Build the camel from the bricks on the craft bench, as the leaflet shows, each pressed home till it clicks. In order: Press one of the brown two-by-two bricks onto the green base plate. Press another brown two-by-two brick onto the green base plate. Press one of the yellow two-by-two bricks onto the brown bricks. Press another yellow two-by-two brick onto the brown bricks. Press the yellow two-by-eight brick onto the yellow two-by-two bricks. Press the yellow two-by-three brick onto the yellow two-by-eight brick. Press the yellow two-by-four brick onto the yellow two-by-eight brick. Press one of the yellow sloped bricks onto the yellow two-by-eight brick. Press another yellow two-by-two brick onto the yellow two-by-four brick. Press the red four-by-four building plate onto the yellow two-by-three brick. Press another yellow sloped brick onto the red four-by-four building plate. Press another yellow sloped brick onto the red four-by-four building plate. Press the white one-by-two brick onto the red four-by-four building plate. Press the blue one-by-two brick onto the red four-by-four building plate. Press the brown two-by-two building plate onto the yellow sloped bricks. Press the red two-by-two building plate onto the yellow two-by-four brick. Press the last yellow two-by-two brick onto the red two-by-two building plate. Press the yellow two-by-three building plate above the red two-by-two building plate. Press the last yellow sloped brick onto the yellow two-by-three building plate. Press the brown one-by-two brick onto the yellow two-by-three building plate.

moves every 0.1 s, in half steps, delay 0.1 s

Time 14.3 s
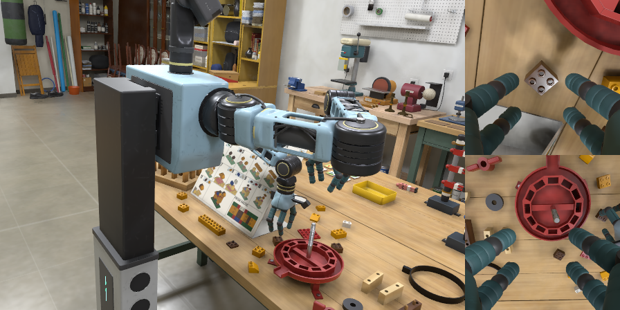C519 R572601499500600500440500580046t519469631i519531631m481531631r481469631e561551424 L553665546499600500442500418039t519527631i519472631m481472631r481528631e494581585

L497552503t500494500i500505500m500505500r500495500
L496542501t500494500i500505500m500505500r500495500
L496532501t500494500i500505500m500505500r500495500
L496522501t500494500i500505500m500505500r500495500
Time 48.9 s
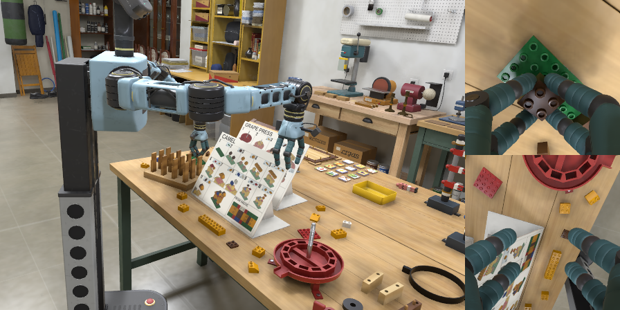C519 R551601538499600500443500418045t519469631i519531631m481530631r481470631e486550496 L467670737500600499408500540006t519509631i519487631m481488630r481510630e414565712

L496514501i503521490m503519491r503484493
L498512499i503521490m503519491r503484493
L498508499i503521490m503519491r503484492
L498506499i503521490m503519491r503484492
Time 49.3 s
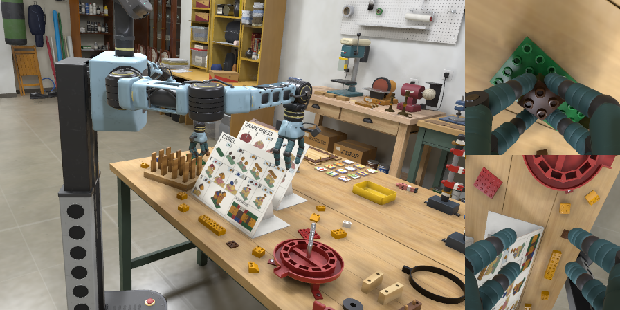C519 R551601538499600500443500418045t519469631i519531631m481530631r481470631e486550496 L466673737499600498409500542006t519509631i519487631m481488630r481510630e416566711

L500508498i503521490m503519491r503484492
L500510498i503521490m503519491r503484492
L500512498i503521490m503519491r503484492
L500518498i503521490m503519491r503484492
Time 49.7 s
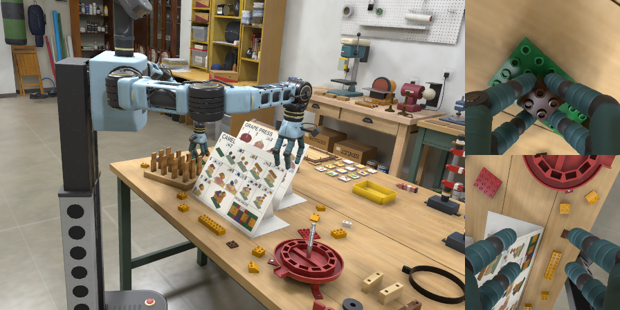C519 R550601538499600501443500418045t519469631i519531631m481530631r481470631e486550496 L466674737499600498409500542005t519509631i519487631m481488630r481510630e417567711

Li503521489m503519491r503484492
Li503521489m503519491r503484492
L498514499t500485493i500520491r500482491
hold
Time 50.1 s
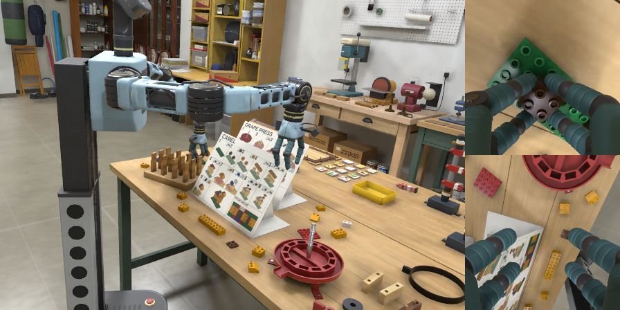C519 R550601538499600501443500418045t519469631i519531631m481530631r481470631e486550497 L466675737499600499409500542005t519509631i519487630m481488630r481510630e418568711

hold
L498506499t500487494i500517492m500516492r500484492
L498502499t500495498i500507497m500507497r500493497
L498500499t500501500i500499500m500499500r500501500
Lt499503500i500497500m500497500r500503500
